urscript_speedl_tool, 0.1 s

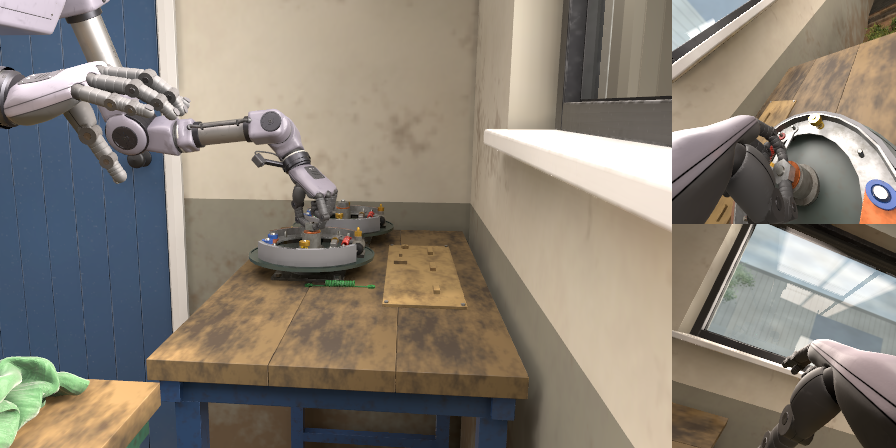R -214 36 698, 72 67 18, 69 -68 -25, 96, tips 15 -12 123, 26 105 124, 5 106 125, -16 106 122, -40 102 103. L -49 258 1289, 1 100 2, -75 -1 67, 11, tips 14 -27 108, 22 -62 110, 5 -44 64, -12 -41 57, -27 -39 52. Base. Camera 346, 0 19 98, 100 0 0

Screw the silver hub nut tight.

speedl(in_tool([0.000, 0.000, 0.000, 0.00, 0.00, 0.00]), a=5) # right
rq_move(0) # right
set_thumb([0.000, 0.000, 0.000]) # right
set_index([0.000, 0.000, 0.000]) # right
set_middle([0.000, 0.000, 0.000]) # right
set_ring([0.000, 0.000, 0.000]) # right
set_little([0.000, 0.000, 0.000]) # right
speedl(in_tool([0.008, -0.012, 0.002, 0.03, 0.01, 1.90]), a=5) # left
rq_move(255) # left
set_thumb([0.000, 0.000, 0.000]) # left
set_index([0.000, 0.000, 0.000]) # left
set_middle([0.000, 0.000, 0.000]) # left
set_ring([0.000, 0.000, 0.000]) # left
set_little([0.000, 0.000, 0.000]) # left
set_base([0.000, 0.000, 0.00])
